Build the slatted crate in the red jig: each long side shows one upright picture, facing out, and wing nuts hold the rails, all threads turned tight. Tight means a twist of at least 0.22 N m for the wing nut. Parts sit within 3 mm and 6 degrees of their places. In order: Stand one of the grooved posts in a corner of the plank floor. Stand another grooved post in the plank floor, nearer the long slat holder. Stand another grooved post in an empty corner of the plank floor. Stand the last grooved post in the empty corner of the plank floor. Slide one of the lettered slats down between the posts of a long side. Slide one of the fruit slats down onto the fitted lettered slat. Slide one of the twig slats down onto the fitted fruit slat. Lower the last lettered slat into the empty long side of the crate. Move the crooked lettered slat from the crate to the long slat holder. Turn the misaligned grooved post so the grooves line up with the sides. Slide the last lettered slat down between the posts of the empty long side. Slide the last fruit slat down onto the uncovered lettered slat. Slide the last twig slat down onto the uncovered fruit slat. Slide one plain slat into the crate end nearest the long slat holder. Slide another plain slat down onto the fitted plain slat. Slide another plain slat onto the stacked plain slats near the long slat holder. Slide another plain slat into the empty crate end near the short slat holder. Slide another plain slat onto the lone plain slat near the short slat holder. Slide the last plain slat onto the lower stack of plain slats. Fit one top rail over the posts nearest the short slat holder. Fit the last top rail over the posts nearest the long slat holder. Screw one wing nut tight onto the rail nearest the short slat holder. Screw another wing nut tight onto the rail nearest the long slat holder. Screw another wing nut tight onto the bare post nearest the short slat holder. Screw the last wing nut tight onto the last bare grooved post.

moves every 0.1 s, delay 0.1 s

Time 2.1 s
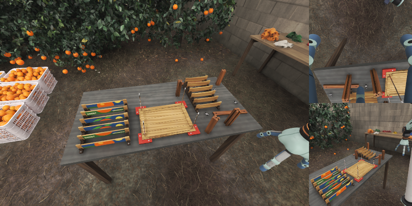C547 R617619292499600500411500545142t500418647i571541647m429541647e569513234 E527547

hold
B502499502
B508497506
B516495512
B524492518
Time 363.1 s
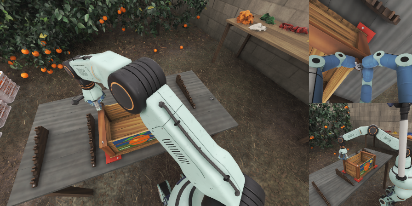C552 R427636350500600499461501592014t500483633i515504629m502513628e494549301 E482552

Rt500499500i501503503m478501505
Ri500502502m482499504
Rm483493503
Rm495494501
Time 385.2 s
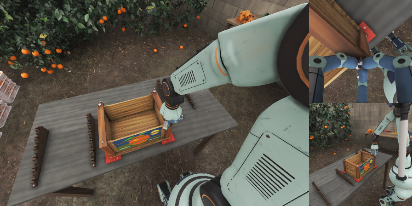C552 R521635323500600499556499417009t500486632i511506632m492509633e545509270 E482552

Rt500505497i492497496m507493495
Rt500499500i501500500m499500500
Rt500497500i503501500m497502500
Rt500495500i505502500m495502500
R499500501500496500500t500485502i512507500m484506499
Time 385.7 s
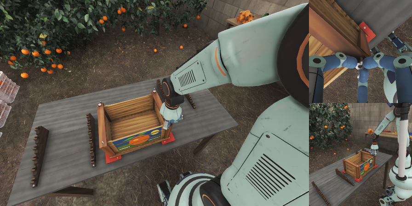C552 R521635323500600499556500417013t500484632i512507632m491511633e545509270 E482552

R499500500500477500500t500489500i511507500m482506498
R500500500500457500500t500493500i508505500m482505498
R500500500500447500500m492500499
R500500500500446500500t500501500m500498501
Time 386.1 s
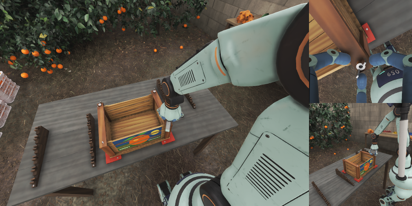C552 R521635323500600499586500448040t500473633i523513632m474516631e545509270 E482552

R500500500500446500500m504497501
R500500500500446500500
R500500500500446500500
R500500500500445500500
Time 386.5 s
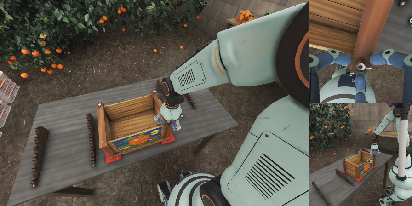C552 R521635323500600499599500516038t500474633i523513632m476514632e545509270 E482552

R500500500500445500500
R500500500500446500500
R500500500500445500500
R500500500500446500500
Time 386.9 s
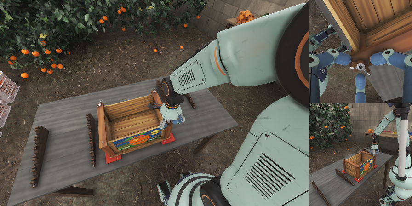C552 R521635323500600499546501589037t500474633i523513632m477513632e545509270 E482552

R500500500500446500500
R500500500500446500500
R500500500500445500500
R500500500500445500500
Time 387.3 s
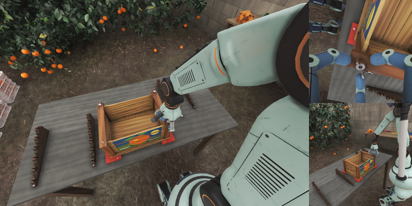C552 R521635323500600499467501595037t500474633i523513632m477513632e545509270 E482552

R500500500500446500500
R500500500500446500500
R500500500500446500500
R500500500500445500500
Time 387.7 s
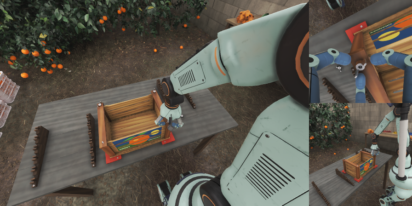C552 R521635323500600499409500541037t500474633i523513632m477513632e545509270 E482552

R500500500500445500500
R500500500500446500500
R500500500500446500500
R500500500500446500500
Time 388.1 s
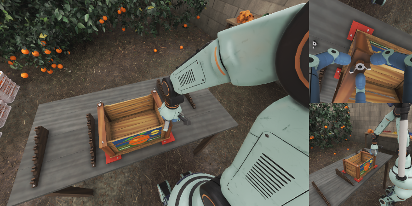C552 R521635323500600499404499471037t500474633i523513632m477513632e545509270 E482552

R500500500500446500500
R500500500500449500500
R500500500500468500500
R500500500500489500500
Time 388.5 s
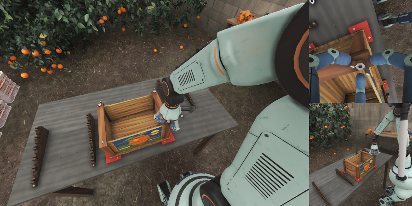C552 R521635323500600499459499409037t500474633i523513632m477513632e545509270 E482552

hold
hold
R500500500501493500500t500504500i496498500m504498500
R500500500501485500500
